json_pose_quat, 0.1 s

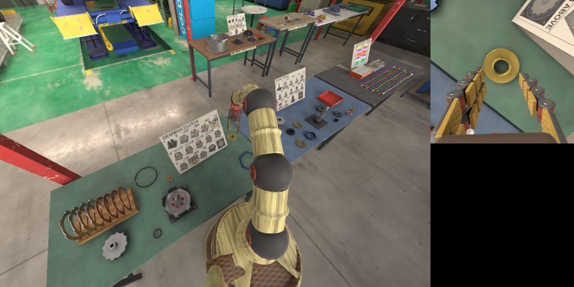R 723 -163 99, -2 0 -100, 48 88 -1, 52. Base. Camera 53 168 931, 56 -16 -81, -27 -96 0
{"arm": {"position": [0.723, -0.163, 0.099], "rotation": [0.010, -0.246, -0.969, 0.001], "gripper": 0.052}, "base": [0.000, 0.000, 0.000]}

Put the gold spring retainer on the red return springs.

{"arm": {"position": [0.726, -0.164, 0.066], "rotation": [0.002, -0.255, -0.967, 0.001]}}
